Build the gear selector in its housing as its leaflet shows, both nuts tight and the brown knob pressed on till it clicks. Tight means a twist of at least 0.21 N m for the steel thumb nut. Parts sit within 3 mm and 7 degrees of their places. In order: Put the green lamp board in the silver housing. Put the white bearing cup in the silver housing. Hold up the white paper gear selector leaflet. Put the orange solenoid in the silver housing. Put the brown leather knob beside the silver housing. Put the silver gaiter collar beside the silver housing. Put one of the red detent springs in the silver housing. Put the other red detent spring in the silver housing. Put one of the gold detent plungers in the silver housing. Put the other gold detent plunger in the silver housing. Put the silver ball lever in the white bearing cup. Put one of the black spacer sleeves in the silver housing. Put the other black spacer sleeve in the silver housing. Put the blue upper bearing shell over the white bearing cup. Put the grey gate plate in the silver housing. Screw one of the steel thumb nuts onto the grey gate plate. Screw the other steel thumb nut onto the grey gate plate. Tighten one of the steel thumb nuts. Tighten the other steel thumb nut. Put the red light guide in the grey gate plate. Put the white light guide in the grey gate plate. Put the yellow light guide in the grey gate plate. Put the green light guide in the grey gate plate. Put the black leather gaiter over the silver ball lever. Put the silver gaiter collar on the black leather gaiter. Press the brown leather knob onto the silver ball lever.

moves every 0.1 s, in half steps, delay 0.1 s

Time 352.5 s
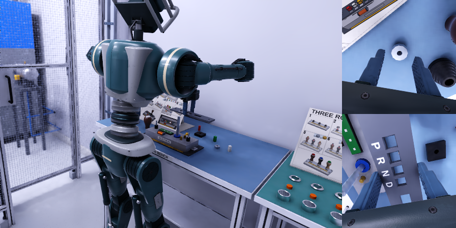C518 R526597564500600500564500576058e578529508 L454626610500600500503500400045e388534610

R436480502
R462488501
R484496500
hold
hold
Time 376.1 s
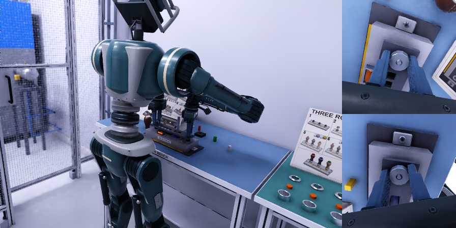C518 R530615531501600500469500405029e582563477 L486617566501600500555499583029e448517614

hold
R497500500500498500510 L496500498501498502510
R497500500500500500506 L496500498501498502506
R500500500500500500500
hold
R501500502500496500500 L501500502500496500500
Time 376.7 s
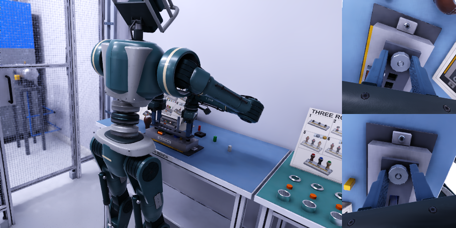C518 R530615531501600500469500405035e582563477 L486617566500600500555499584035e449517614

R498498501501462502500 L501500502500464500500
R496498501500420503500 L500500500499422498500
R497498500500400500500 L500500500500400500500
R498498501500396500500 L500498500498396501500
R500500500500394500500e509472514 L500500500498394501500e484522506
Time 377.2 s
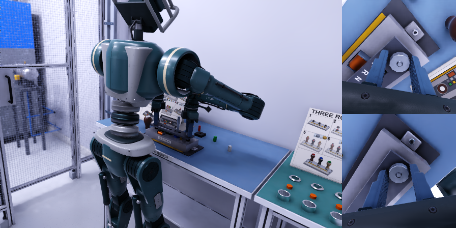C518 R530615531500600500528500404035e583560478 L486617566500600500499500600035e446521615

R500500500500394500500 L500500500500394500500
R500500500500394500500 L501500502500394500500
R500500500498394501500 L500500500498394501500
R502500499498394501500 L500500500498394501500
R502500499500394500500e505476509 L500500500500394500500e487522503
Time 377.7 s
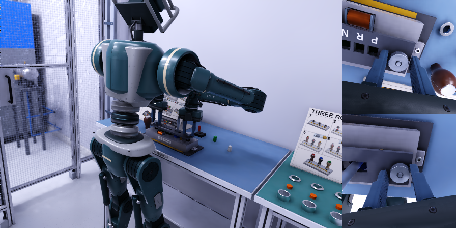C518 R530615531501600499596499473035e585554481 L486617566500600500415500552035e441528617

R502500499500394500500 L500500500500394500500
R500500500500394500500 L500500500499394498500
R500500500500394500500 L502500499499394498500
R500498500498394501500e505474512 L500500500498394501500e489520499
R500500500498394501500 L500500500498394501500
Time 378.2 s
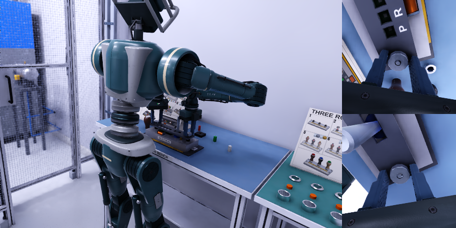C518 R530615531502600499574499567035e586548483 L486617566501600499410501456035e437535618

R500500500500394500500 L500500500500394500500
R500500500500396500500 L500500500500396500500
R500500500498396501500e502476509 L500500500498396501500
R500500500498394501500 L502500499497394500500
R500500500500394500500 L501500502500394500500e490522498
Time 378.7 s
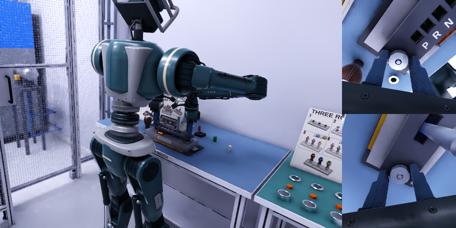C518 R530615531502600500483501599035e586542486 L486617566501600500489500401035e434542617

R500500500500394500500 L500500500500394500500
R500500500498394501500 L500500500498394501500
R500500500498394501500e499472511 L500500500498394501500e492522496
R500498500500396500500 L500500500500396500500
R500498500500396500500 L500500500500396500500
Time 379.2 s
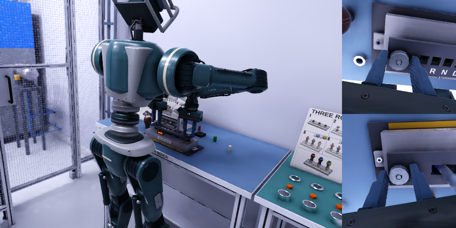C518 R530615531502600501408501538035e586536489 L486617566501600500579499438035e431549616

R500500500498398501500 L500500500497398500500
R500500500498430501500 L500500500497430500500e496510495
R500500500500472500500 L500502500500472500500
hold
R500500500500500500487 L500500500500500500487
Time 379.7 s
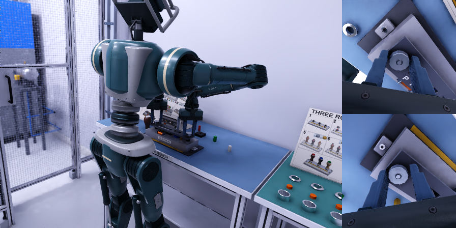C518 R530615531501600501402501478035e586531491 L486617566501600500600499495035e429553615

R500500500
hold
hold
R499500498500504500500 L500500500500504500500
R499500498500536500500 L500500500500538500500
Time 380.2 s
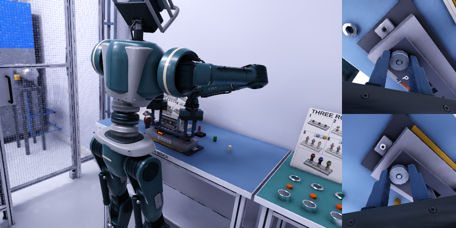C518 R530615531501600501402501478029e586531491 L486617566501600500600499494029e429553615

R497500500500578500490 L500500500503578500490
R497500500500602500500e500520494 L500500500503600500500
R499500498500606500500 L500500500502604499500
R499500498500606500500 L500500500502606499500e510474505
R500500500502606499500 L500500500502606499500
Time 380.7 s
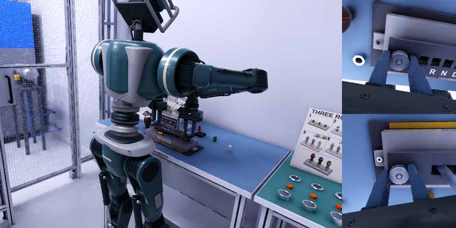C518 R530615531501600500416501554029e586536489 L486617566501600500566499425029e431549616

R500500500502606499500 L500500500502606499500
R500500500500606500500e499518493 L500500500502606499500e515470503
R499500498500606500500 L502500499503606500500
R499500498500606500500 L500500497503604500500
R499500498500606500500 L500498497502606499500
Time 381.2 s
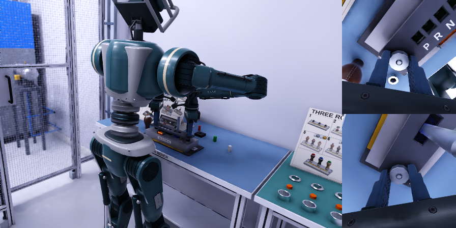C518 R530615531502600500501500600029e586542486 L486617566501600500472500404028e434541618

R499500498500606500500 L500498497502606499500e510476502
R499500498500606500500 L500498497502606499500
R499500498500606500500e498518491 L500498497500606500500e517474501
R499500498502606499500 L500498497500606500500
R497500497502606499500 L497498497502606499500e516474497
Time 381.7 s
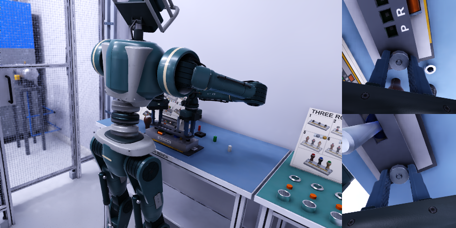C518 R530615531501600499585500552029e586548484 L486617566501600500404500473028e437535618

R497498497500604500500 L497498497502606499500
R497498497500606500500 L497498497500606500500
R497498497500606500500e496518493 L497498497500606500500e517472499
R497498497500606500500 L497498497500606500500
R496498498500604500500 L497498497500604500500
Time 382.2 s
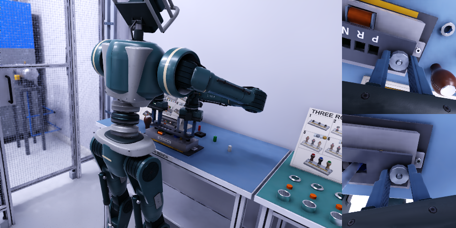C518 R530615531501600499590499456029e585554481 L486617566501600500426501567028e442528617

R496498498500606500500 L497498497500606500500e518472493
R496498498500606500500 L497498497502606499500
R494498500500604500500 L496498498502604499500
R494498500500604500500e493518495 L496498498502606499500e518472490
R494498500501602502500 L496498498501604502500
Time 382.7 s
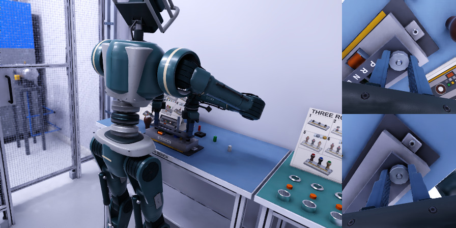C518 R530615531501600500511499401029e583560478 L486617566501600500516500599028e445521615

R494498500501570502500 L496498498501570502500
L496498498500526500500
R493498501501504502500
hold
R499500498500500500500 L499500498500500500500
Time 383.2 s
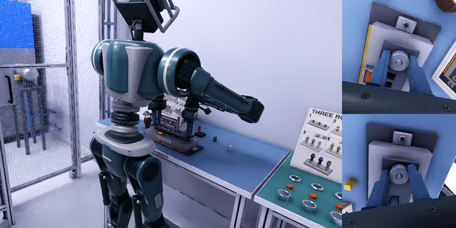C518 R530615531501600500469500405029e582563477 L486617566501600500555500584028e448517614

hold
hold
hold
R500500500500500500500 L500500500500500500500
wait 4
R500500500500500500510 L500500500500500500510
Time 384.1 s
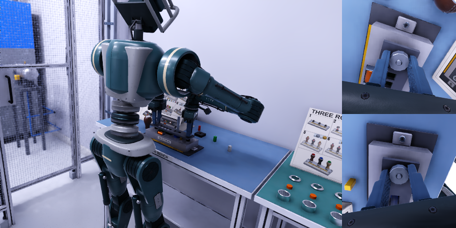C518 R530615531501600500469500405029e582563476 L486617566501600500556500583028e448517614

R500500500500500500506 L500500500500500500506
hold
hold
hold
hold
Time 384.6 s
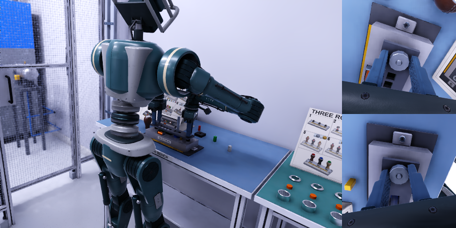C518 R530615531501600500469500405029e582563476 L486617566501600500556500583034e448517614

hold
hold
R499500498500478500500 L500500500500478500500
R496498501501436502500 L499498498501436502500
R496498501501406502500 L497498497498406501500
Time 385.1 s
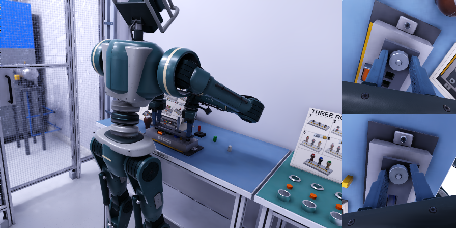C518 R530615531500600500482500402035e582563477 L486617566501600500544499590034e448518614

R498498501500396500500 L499500498498396501500
R500500500500394500500e509474511 L498500501498396501500
R500500500500394500500 L500500500500394500500
R500500500500394500500 L500500500500394500500e488520505
R500500500501394502500 L500500500498396501500
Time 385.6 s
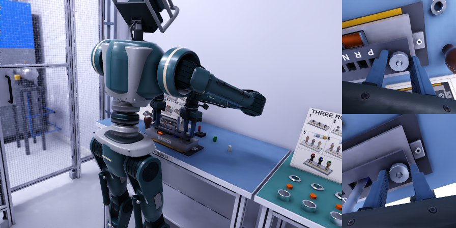C518 R530615531500600500572499431035e584557479 L486617566500600500449500586034e443525616

R502500499501394502500 L501500502498394501500
R502500499500396500500 L500502500500394500500
R500498500500396500500 L500500500500396500500
R500500500500394500500 L500500500497394500500e487520500
R500500500500394500500e506476513 L502500499497394500500
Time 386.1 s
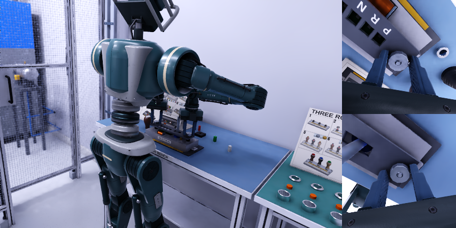C518 R530615531500600500597500524035e585551481 L486617566501600500400501503034e439532617

R500500500498394501500 L502498499498394501500
R500500500498394501500 L500498500500394500500
R500500500501394502500 L500500500500394500500
R500500500501394502500e502476509 L500502500498394501500
R500500500500394500500 L500502500498394501500
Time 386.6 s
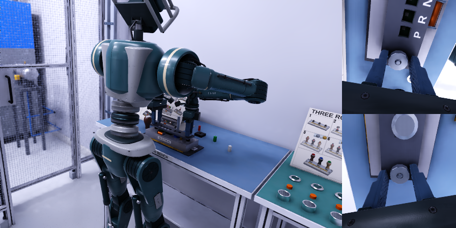C518 R530615531501600500531500595035e586545484 L486617566501600499444500417034e435539618

R500500500500394500500 L500500500500394500500
R500500500500394500500 L500500500500394500500e489522499
R502500499500394500500 L501500502497394500500
R502498499498394501500 L501500502497394500500
R500498500498394501500e499474511 L500500500498394501500e493522495
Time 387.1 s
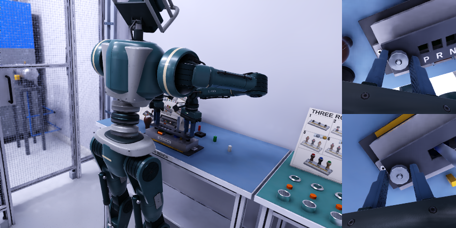C518 R530615531501600500436501577035e587539487 L486617566502600499541499409034e432546617

R500500500501396502500 L500500500498396501500
R500500500501394502500 L502500499500394500500
R500500500500394500500 L500500500498394501500
R500500500500416500500 L500500500498416501500e495516497
R500500500500456500500 L500500500500456500500
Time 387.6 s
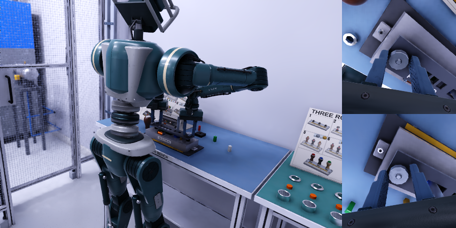C518 R530615531501600500401501489035e586533490 L486617566501600500599499483034e429553615

L500500500
hold
R500500500500502500487 L500500500500502500487
L500500500
hold
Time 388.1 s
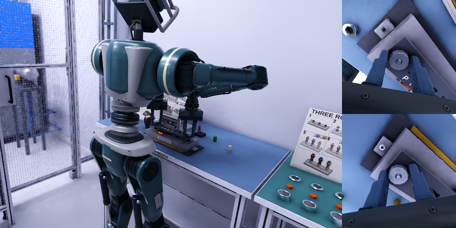C518 R530615531501600500402501479030e586532490 L486617566502600500600498494030e429553615

L500500500500500500500
R497500500500520500500 L500500500500520500500
R497500500500562500500e500510497 L500500500500562500500
R497500500500594500490 L500500500502594499490
R497500500500604500500 L500500500502604499500
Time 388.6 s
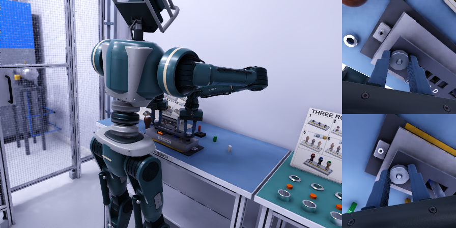C518 R530615531501600500400501509029e586533490 L486617566501600500593499464028e429552616

R500500500500608500500e501520492 L500500500502606499500e512472505
R500500500500608500500 L502500499502606499500
R500500500499606498500 L502500499502606499500
R500500500499606498500 L502500499502606499500e513476502
R500500500500606500500 L502500499502606499500
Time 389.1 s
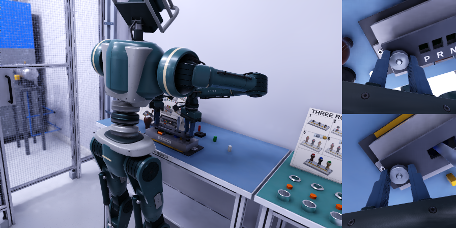C518 R530615531501600500454501589029e587539487 L486617566501600499520499402028e432545617

R500500500500606500500 L500500497502606499500e517472501
R500500497499606498500e499518493 L500500497502606499500
R500500497499606498500 L500500497502606499500
R500500497500606500500 L500500497502606499500
R500500497500606500500e498520488 L500500497502606499500
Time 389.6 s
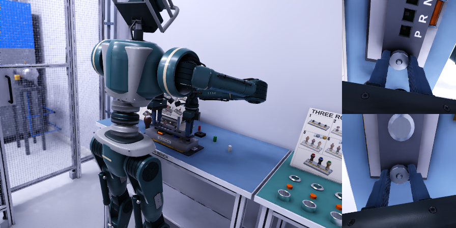C518 R530615531501600500551500586029e586545484 L486617566501600499428500431028e436538618

R500500497499606498500 L500500497502606499500
R499498496499606498500 L500500497500606497500e514472498
R499498496500606500500 L499500496500606497500
R497498497500606500500e498516491 L497500497502606499500
R497498497498604501500 L497500497502606499500
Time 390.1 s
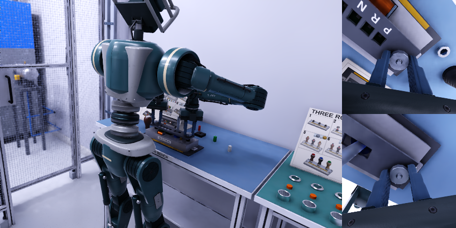C518 R530615531500600500600500502029e586552481 L486617566501600500403501524028e439531617

R496498495498604501500 L497500497500606500500e515476496
R496498495498606501500 L497500497500606500500
R495498497498606501500e494520492 L497500497502606499500e519472495
R495498497498604501500 L497500497502604499500
R494498500500606500500 L497500497502606499500
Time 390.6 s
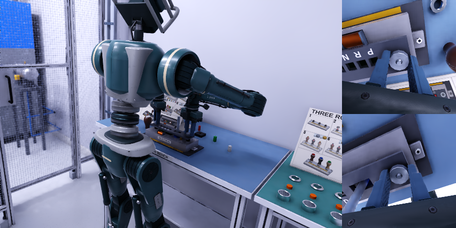C518 R530615531500600500556500417029e584557479 L486617566501600500469500595028e444524616

R501500502502468499500 L499500498500470500500
R503500500 L502500499498424501490
R503500500500458500500 L500500500498460501490
L500500500500492500490
hold
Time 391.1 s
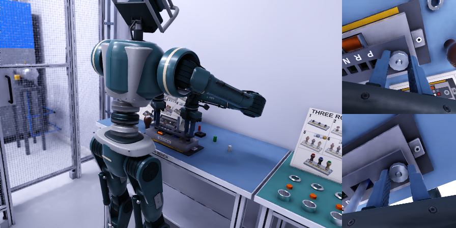C518 R530615531500600500559500419028e584558478 L486617566501600500466500594028e444524616

L500500500500510500500
L500500500500542500500e507486496
L500500500500570500500
R500500500 L500500500500482500500
hold
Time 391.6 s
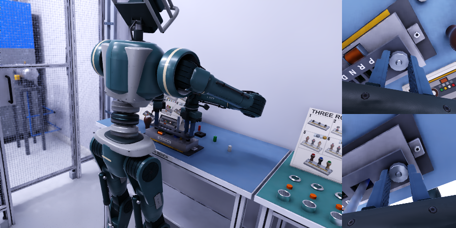C518 R530615531500600500559500419028e584558479 L486617566501600500490500600029e445522616

L500500500
hold
hold
R500500500500522500500 L500500500500520500500
R500500500500544500500 L500500500500544500500
R500500500500552500500 L500500500500554500500
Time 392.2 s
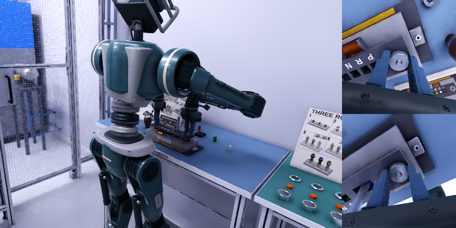C518 R530615531500600500550500413028e584559478 L486617566501600500480500598028e444524616

R500500500500554500500 L500500500500556500500
R500500500500554500500 L500500500500556500500
R500500500500554500500 L500500500502554499500
R502500499500554500500e497506497 L500500500502554499500e516482494
R502500499500552500500 L500500500501550502500
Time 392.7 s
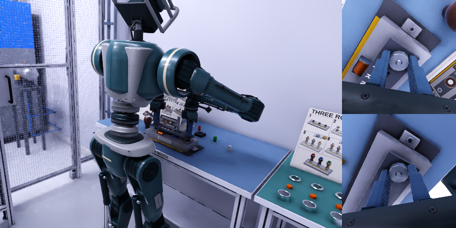C518 R530615531500600500503500400029e582562477 L486617566501600500531499595029e446521615

R502500499500532500500 L500500500500532500500
R499500498497512500500
R499500498
hold
R499500498500502500500
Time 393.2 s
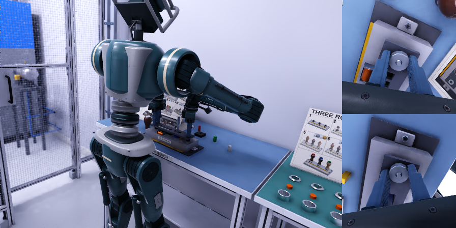C518 R530615531500600500483500401029e582563477 L486617566501600500548499588029e447518614

R499500498500514500500
R499500498500526500500
R499500498500530500500
R499500498498530501500
R500500497498520501500
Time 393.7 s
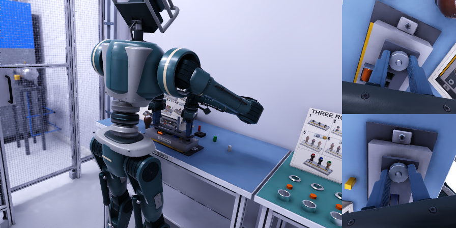C518 R530615531500600500466500406029e582564476 L486617566501600500548499588029e447518614

hold
hold
R500500500500500500500
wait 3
R500500500500500500510 L500500500501502502510
R500500500500500500508 L500500500501502502507
L500500500500500500500
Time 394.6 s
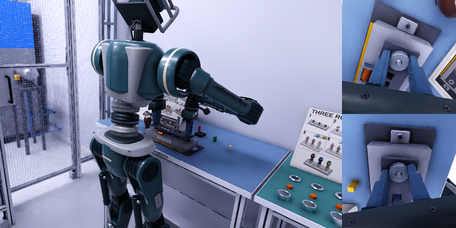C518 R530615531500600500461500408029e581565476 L486617566501600500548499588030e448518614

hold
R500490500500502500500 L500490500
R502468499500504500500 L499466498
R517458499499496498500 L506448498500494500500
R551472499499480498500 L522446495500476497500
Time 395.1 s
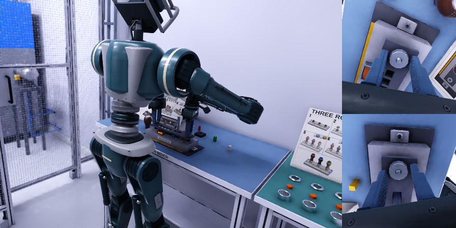C518 R530612531500600500460500408037e582564476 L486614566501600500548499588036e446516614

R578494500500470500500 L539458493498456494500
R589510500500464500500 L552478490496442493500
R592520501500462500494 L559492489498432491494e535504489
R592524501500464500500 L562498490499430490500e544506487
R591526499502464499500 L562498490501432492500e545508485
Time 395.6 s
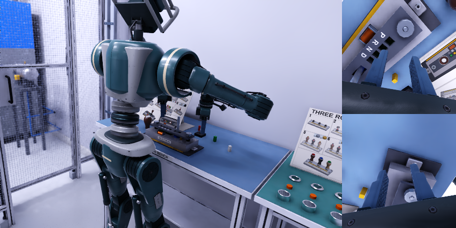C518 R550611531500600500487500401032e586556465 L497605564506600500506499600036e449512612

R592526501502462499500 L559498489502430490500e549508480
R592526501502462499500 L561498498505430490500
R589524500500464500500 L567496517505430490500
R581522500499466498500 L571496537504432492500
R562518500500474497500 L573496559505434493500
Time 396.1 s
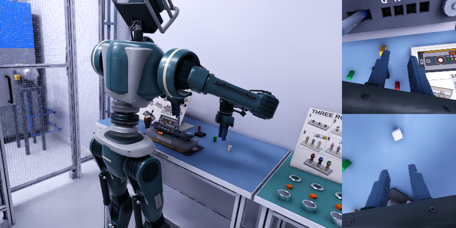C518 R575618531500600500521500402031e586552457 L515604564512599510443499582030e462515607

R541512499502484499500 L578494573508436494500
R517504499500492500500 L577494576508436494500
R504500499 L577494576509436495500
L576494577507436496500
L574498576509436498500
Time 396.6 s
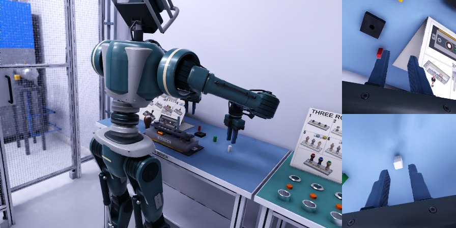C518 R584620530500600500535500406031e586552456 L535603583507597523406499533030e470518602

L572508573510440499500
L559530558509452498500
L533566533504472499500
R498500501 L510586512
L500576503
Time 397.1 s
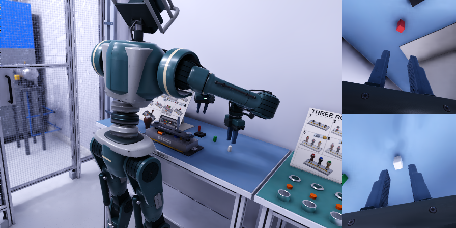C518 R585620530500600500534500406031e586552456 L551610599494596529401499485030e484530591

L500552500502502499500
L500524500
hold
hold
hold
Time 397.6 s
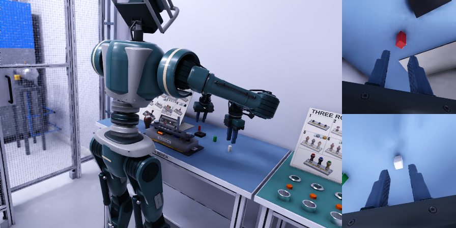C518 R584620531500600500534500406031e586552456 L551621600495595530401499485030e485538589

L502516499500502500500
L500532497
L500538497500502500500
L502534499
L500520500
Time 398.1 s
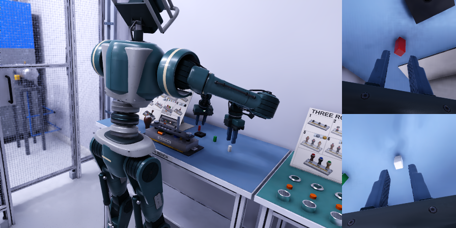C518 R584620531500600500534500406031e586552456 L551627599495595530401499486030e486542588

hold
L500500500
L500500500500500500470
hold
hold
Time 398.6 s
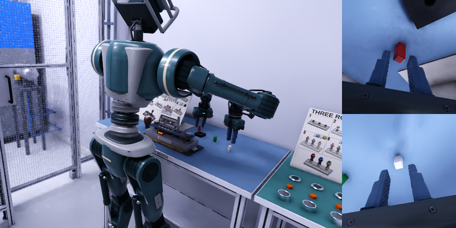C518 R584620531500600500534500406031e586552456 L551629599495595530401499486024e486544587

hold
hold
hold
L500496500
L497474497
L489450493500496500500
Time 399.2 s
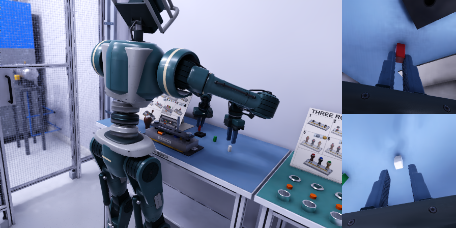C518 R584620531500600500534500406031e586552456 L551629599495595530401499486013e486543587

L472432482500490500500e483436530
Re500496500 L453424469500482500500e474424535
L435430460498476501500
L426442453498472501500
L418462446500470503500
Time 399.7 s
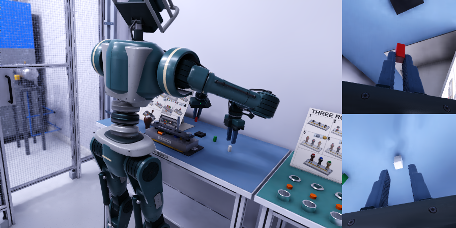C518 R584620530500600500534500406031e586551457 L542612593493595529403500475013e480527595

L413482443500468503500
L408498441500466503500
L407506440500466503500
L407510440498464501500
L409512438498464501500e486492509
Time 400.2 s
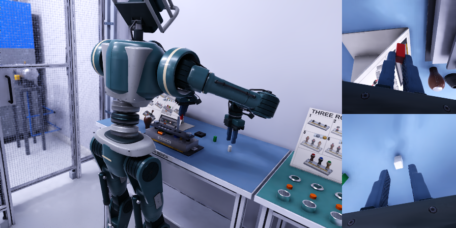C518 R584620531500600500534500406031e586551457 L518607578484595526415500448013e473519601

L411512441500466503500
L417510445501468502500
L433508455500476500500
L454506468498484501500
L476504484498490501500
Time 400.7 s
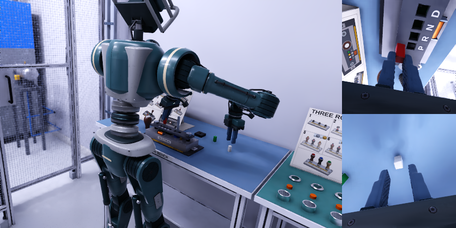C518 R584620531500600500534500406031e586551457 L496609562478595520434501425013e470518603

hold
L500500500
hold
hold
L502504499
L502508499
